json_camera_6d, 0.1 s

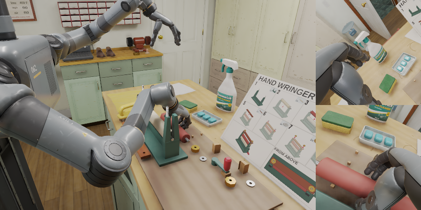R 71 84 917, -19 77 61, 90 -11 42, 51, tips 17 13 123, 27 80 125, 6 80 124, -16 81 121. L 32 -276 919, 2 91 42, -98 10 -16, 96, tips 17 13 122, 29 -106 123, 6 -107 125, -18 -107 121. Base. Camera 503, -2 -91 -42
{"right": {"position": [0.071, 0.084, 0.917], "rotation": [-0.383, -0.635, 0.671, 0.903, -0.106, 0.416], "gripper": 0.051, "thumb": [0.017, 0.013, 0.123], "index": [0.027, 0.080, 0.125], "middle": [0.006, 0.080, 0.124], "ring": [-0.016, 0.081, 0.121]}, "left": {"position": [0.032, -0.276, 0.919], "rotation": [0.185, 0.408, -0.894, -0.983, 0.098, -0.158], "gripper": 0.096, "thumb": [0.017, 0.013, 0.122], "index": [0.029, -0.106, 0.123], "middle": [0.006, -0.107, 0.125], "ring": [-0.018, -0.107, 0.121]}, "base": [0.000, 0.000, 0.000]}

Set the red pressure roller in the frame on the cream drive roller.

{"right": {"position": [0.071, 0.088, 0.919], "rotation": [-0.384, -0.634, 0.671, 0.903, -0.107, 0.415], "gripper": 0.051, "thumb": [0.017, 0.013, 0.123], "index": [0.026, 0.080, 0.125], "middle": [0.006, 0.081, 0.124], "ring": [-0.015, 0.081, 0.121]}, "left": {"position": [0.032, -0.276, 0.920], "rotation": [0.185, 0.408, -0.894, -0.983, 0.098, -0.158], "gripper": 0.096, "thumb": [0.017, 0.013, 0.122], "index": [0.029, -0.106, 0.123], "middle": [0.006, -0.107, 0.125], "ring": [-0.018, -0.107, 0.121]}, "base": [0.000, 0.000, 0.000]}
